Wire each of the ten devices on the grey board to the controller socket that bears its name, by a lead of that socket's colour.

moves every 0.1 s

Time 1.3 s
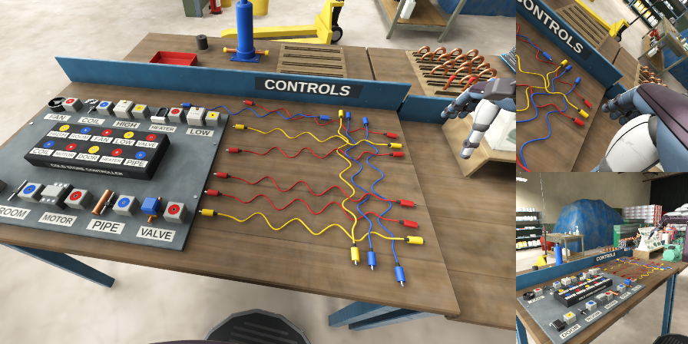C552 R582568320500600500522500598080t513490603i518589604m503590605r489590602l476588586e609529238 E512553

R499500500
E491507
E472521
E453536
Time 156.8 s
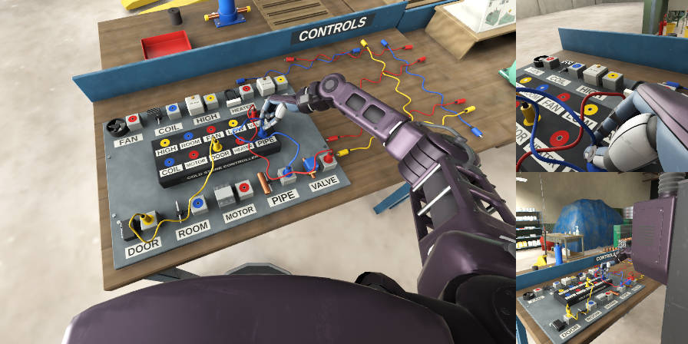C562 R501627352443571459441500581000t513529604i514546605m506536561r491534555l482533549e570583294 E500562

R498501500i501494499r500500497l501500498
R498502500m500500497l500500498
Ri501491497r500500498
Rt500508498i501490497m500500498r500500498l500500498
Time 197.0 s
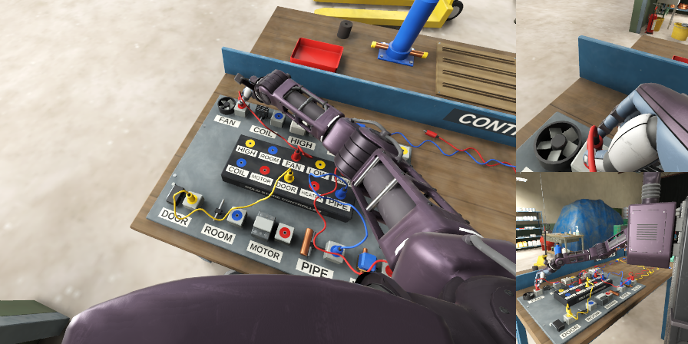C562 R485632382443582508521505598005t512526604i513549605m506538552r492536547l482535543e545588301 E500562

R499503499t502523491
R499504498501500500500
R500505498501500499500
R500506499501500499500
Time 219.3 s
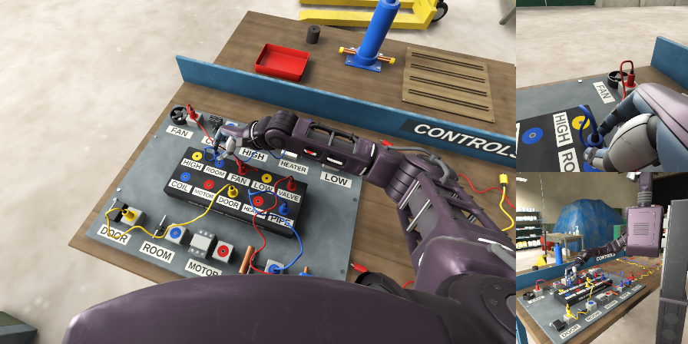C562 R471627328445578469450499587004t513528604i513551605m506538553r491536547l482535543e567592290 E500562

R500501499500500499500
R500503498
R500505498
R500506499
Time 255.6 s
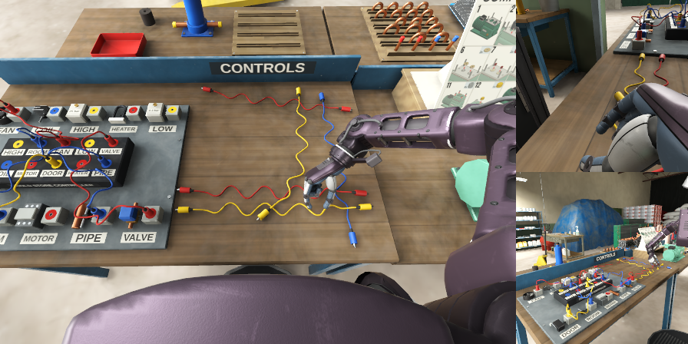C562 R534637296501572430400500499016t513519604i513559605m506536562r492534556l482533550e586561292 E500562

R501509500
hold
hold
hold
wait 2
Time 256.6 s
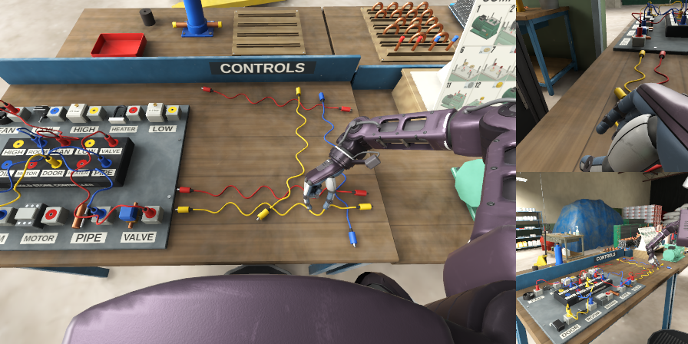C562 R534638297501572431400500499016t513519604i513559605m506536562r492534556l482533550e586562293 E500562

R499488496
R499475492e516488488
R500460486
R501452481
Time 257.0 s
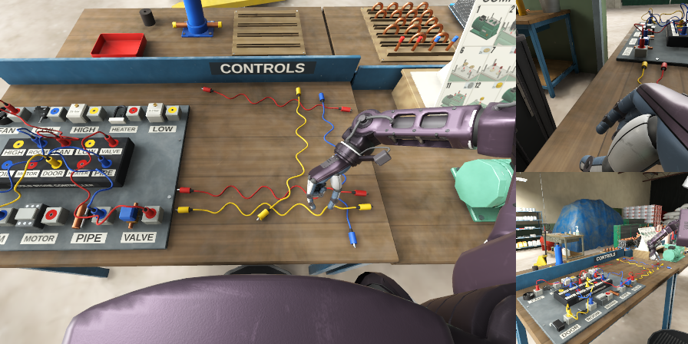C562 R534627293501573431400500499016t513519604i513559605m506536562r492534556l482533550e591558288 E500562

R501449473
R500453464499500500500
R500462457e526488464
R501473456
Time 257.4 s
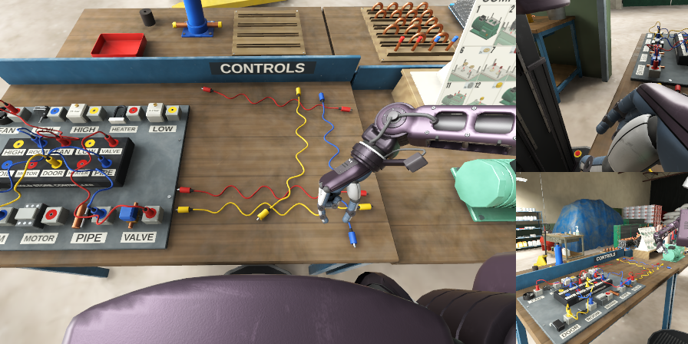C562 R535609278501573431400500499016t513519604i513559605m506536562r492534556l482533550e602548277 E500562

R501483465
R500489476
R499495488
R499498496
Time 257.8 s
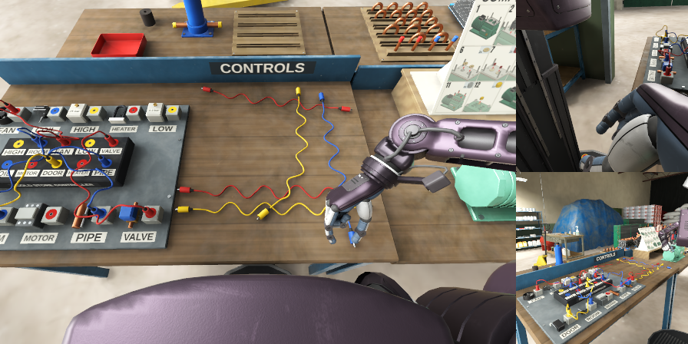C562 R535605269501572431400500499016t513519604i513559605m506536562r492534556l482533550e606547268 E500562

hold
hold
B500502499
B501508497
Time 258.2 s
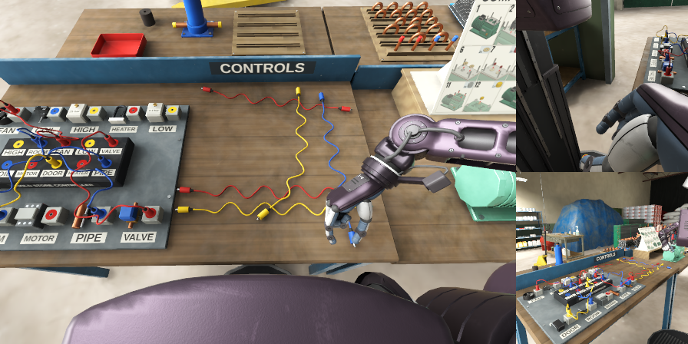C562 R535605269500572431400500499016t513519604i513559605m506536562r492534556l482533550e606547268 E500562

B501516494
B502525491
B503533488
B504541484
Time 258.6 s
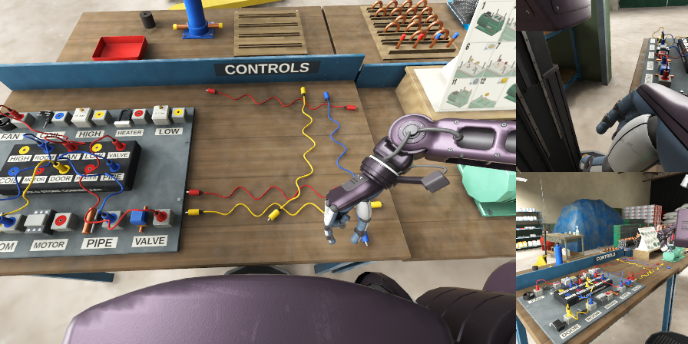C562 R534605269500572431400500499016t513519604i513559605m506536562r492534556l482533550e607547269 E500562

B504547482
B505554479
B505559477
B506565475
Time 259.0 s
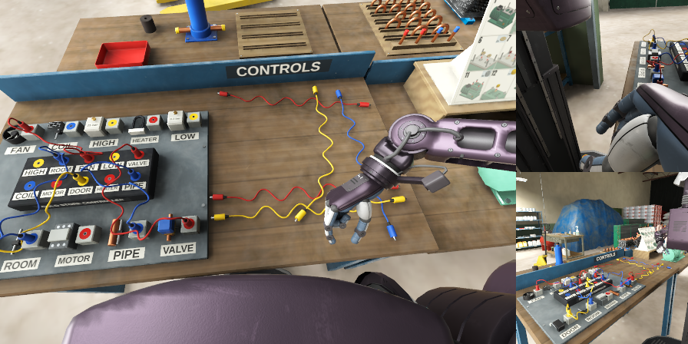C562 R534605269500572431400500499016t513519604i513559605m506536562r492534556l482533550e608547269 E500562

B507568475
B507571473
B507572472
B507573472
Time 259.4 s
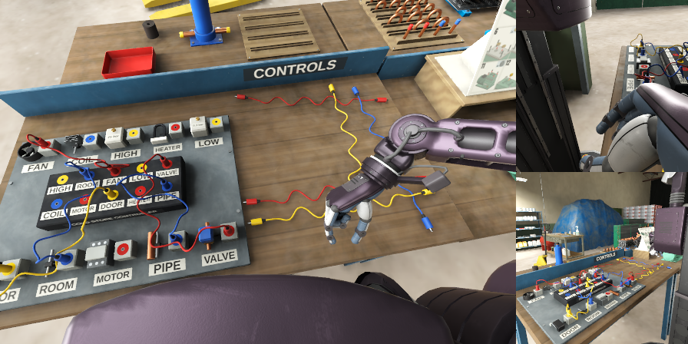C562 R535605269501572431400500499016t513519604i513559605m506536562r492534556l482533550e610547269 E500562

B508574472
B507572472
B507570473
B506566475
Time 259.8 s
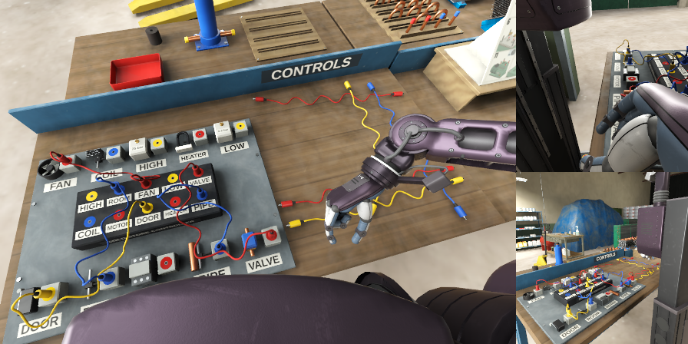C562 R535605269501572431400500499016t513519604i513559605m506536562r492534556l482533550e610547269 E500562

B506562477
B505557478
B505551480
B504545482
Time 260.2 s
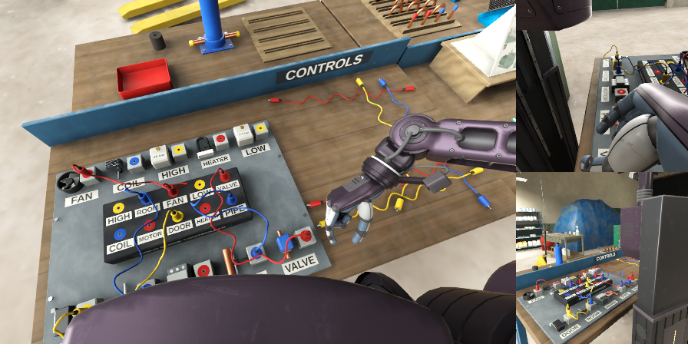C562 R535605269501572431400500499016t513519604i513559605m506536562r492534556l482533550e609547268 E500562

B504537486
B502529489
B502521492
B501513495
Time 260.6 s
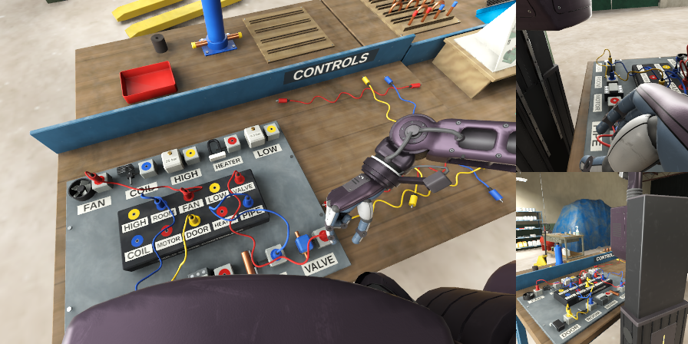C562 R535605269501572431400500499016t513519604i513559605m506536562r492534556l482533550e608547268 E500562

hold
hold
hold
hold
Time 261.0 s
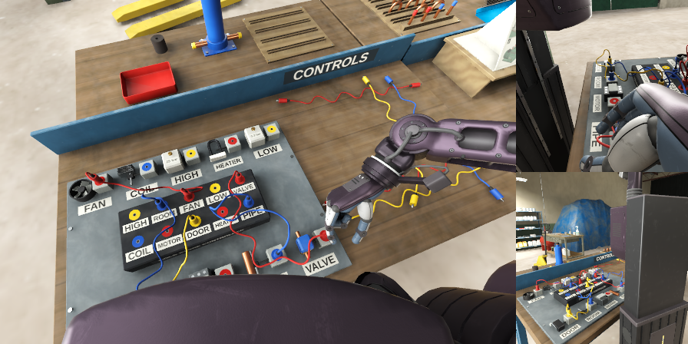C562 R535605269500572431400500499016t513519604i513559605m506536562r492534556l482533550e606547268 E500562

hold
hold
hold
hold
B501499500
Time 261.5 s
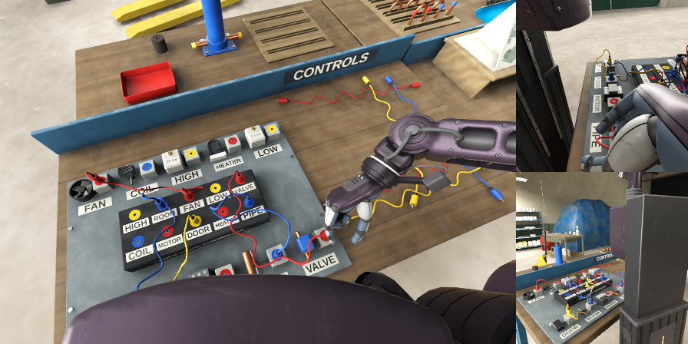C562 R535605269501572431400500499016t513519604i513559605m506536562r492534556l482533550e606547268 E500562

B503492500
B508480500
B513467500
B517456500
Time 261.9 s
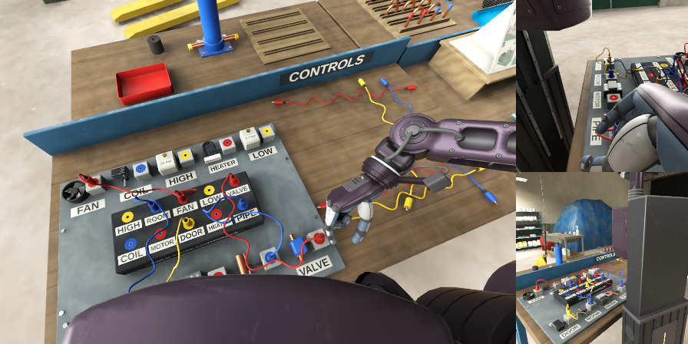C562 R536605270501572431400500499016t513519604i513559605m506536562r492534556l482533550e608547268 E500562

B520449500
B521446501
B521446501
B520449500
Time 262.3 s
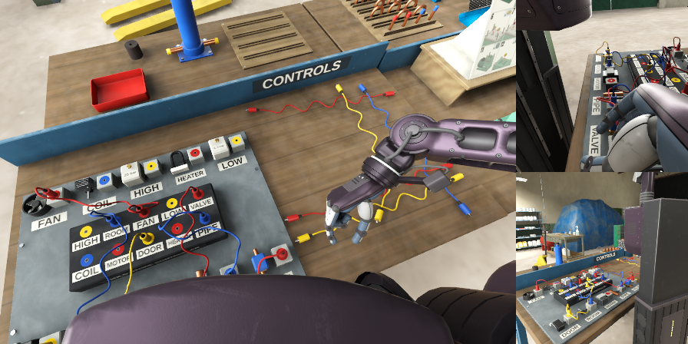C562 R535605269500572431400500499016t513519604i513559605m506536562r492534556l482533550e606547268 E500562

B518455500
B514464500
B509475500
B504489500
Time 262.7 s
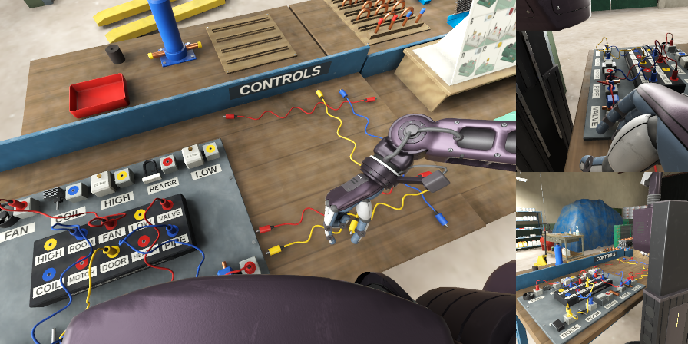C562 R534605269500572430400500499016t513519604i513559605m506536562r492534556l482533550e604547267 E500562

hold
hold
hold
hold
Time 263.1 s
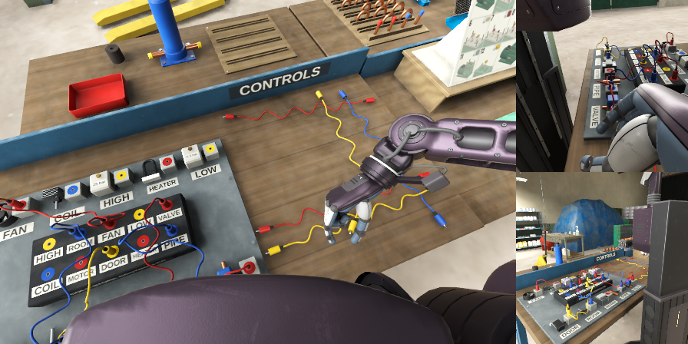C562 R535605269501572431400500499016t513519604i513559605m506536562r492534556l482533550e607547268 E500562

hold
hold
hold
R507497507
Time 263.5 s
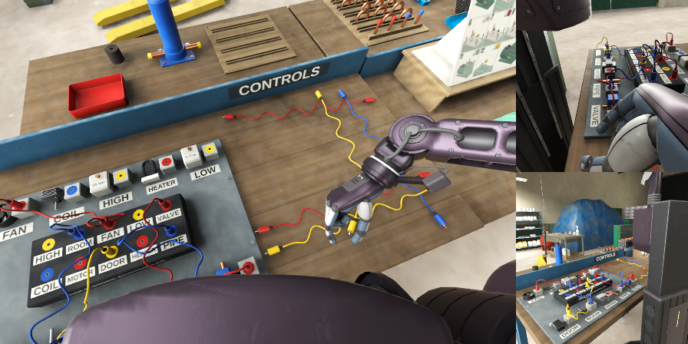C562 R535605269500572431400500499016t513519604i513559605m506536562r492534556l482533550e606547268 E500562

R517496517500502500500
R528498528500507500500
R535503534500512500500
R538518536500518500500
